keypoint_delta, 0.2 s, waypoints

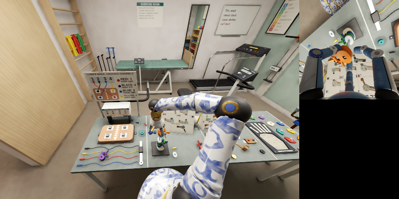R 62 610 416, 13 99 0, -52 7 85, 44, tips 0 -32 147, 19 11 144, -30 19 147. Base. Camera 853, 0 61 79, 100 0 0

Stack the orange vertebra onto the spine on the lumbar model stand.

R499517500495501512510500488t500506498i501501501m507490498 B500500500
